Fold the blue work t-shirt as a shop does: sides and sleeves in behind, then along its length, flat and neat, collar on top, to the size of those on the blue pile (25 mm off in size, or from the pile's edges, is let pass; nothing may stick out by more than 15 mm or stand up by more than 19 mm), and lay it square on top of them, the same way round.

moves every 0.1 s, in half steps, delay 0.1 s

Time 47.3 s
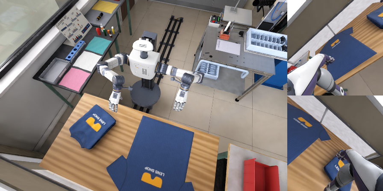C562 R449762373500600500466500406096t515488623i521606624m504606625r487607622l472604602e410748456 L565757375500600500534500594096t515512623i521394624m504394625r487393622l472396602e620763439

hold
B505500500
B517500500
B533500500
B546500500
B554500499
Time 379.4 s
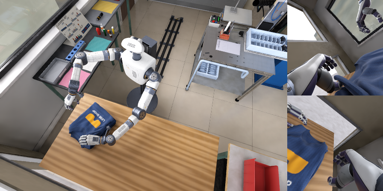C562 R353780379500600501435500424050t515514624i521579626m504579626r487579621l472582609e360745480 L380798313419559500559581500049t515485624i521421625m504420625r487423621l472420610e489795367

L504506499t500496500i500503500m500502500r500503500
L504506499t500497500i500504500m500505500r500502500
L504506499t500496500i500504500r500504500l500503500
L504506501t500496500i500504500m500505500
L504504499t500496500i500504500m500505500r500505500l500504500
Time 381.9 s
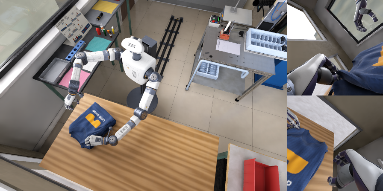C562 R353780379500600501435500424050t515514624i521579626m504579626r487579621l472582609e360745480 L384803313419559500559581500001t515465626i522449626m503449627r487453622l472451609e493800368

Li499507497
hold
Lt502479494
hold
L502496500e507498495
L502490500500500502500e510498496
L504484501501500506500
L507480503499500508500
L509478503500500510500
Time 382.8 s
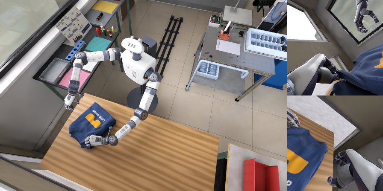C562 R353780379500600501435500424050t515514624i521579626m504579626r487579621l472582609e360745480 L385801313418557500557582500000t515464627i521449626m503450627r487453622l472451609e494799367

L509476503500500510500i499508497
L507478505500500510500
L507476507499500508500
L507476507501500508500
L507476509501500508500
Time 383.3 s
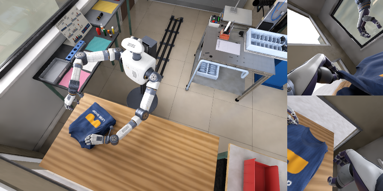C562 R353780379500600501435500424050t515514624i521579626m504579626r487579621l472582609e360745480 L386795314414550500550586500000t515464627i521449626m503450627r487453622l472451609e496802368

L508480511501500506500
L508478511499500506500
L508478511499500506500
L508482511501500506500
L505488507
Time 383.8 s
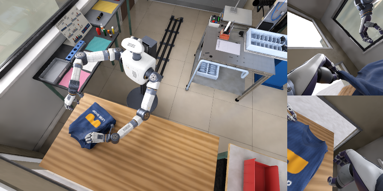C562 R353780379500600501435500424050t515514624i521579626m504579626r487579621l472582609e360745480 L388789316411545500545589500000t515464626i521449626m503450627r487453622l472451609e499805369

L503492504500500502500
L500496502
hold
hold
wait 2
L498500502499504496500
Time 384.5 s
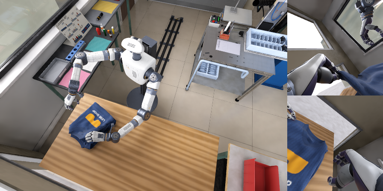C562 R353780379500600501435500424050t515514624i521579626m504579626r487579621l472582609e360745480 L389787317410544500544590500000t515464626i521449626m503450627r487453622l472451609e500806369

L498498502499506492500
L498494502498510486500
L496494503497514482500
L495494505497516478500
L493494505496516476500
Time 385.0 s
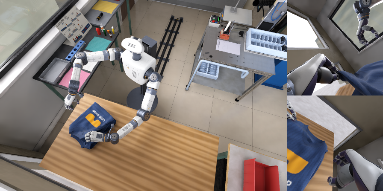C562 R353780379500600501435500424050t515514624i521579626m504579626r487579621l472582609e360745480 L388787318415553506553585495000t515464627i521449626m503450627r487453622l472451609e499801366

L495494505496516476500
L495492505497516478500
L495494505499516478500
L495494505499516478500
L497494505497512482500
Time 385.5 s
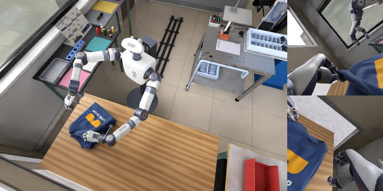C562 R353780379500600501435500424050t515514624i521579626m504579626r487579621l472582609e360745480 L387786320429569516567573484000t515464627i521449626m503450627r487453622l472451609e494787362

L496496503498508488500
L498498500499504494500
hold
hold
hold
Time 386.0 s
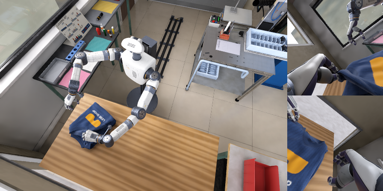C562 R353780379500600501435500424050t515514624i521579626m504579626r487579621l472582609e360745480 L387785321435574518571567480000t515465627i521449626m503450627r487453622l472451609e489779362

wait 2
L502502498
hold
L503504493500498500500
L504506489500496500500
L506512485500494500500
L505514483500492502500
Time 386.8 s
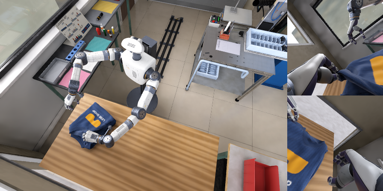C562 R353780379500600501435500424050t515514624i521579626m504579626r487579621l472582609e360745480 L388786319435574518571567481000t515465627i521449626m503450627r487453622l472451609e489779361

L505516479500490502500
L505518479501490504500
L504522477501488504500
L504526477501488504500
L503524479501486504500
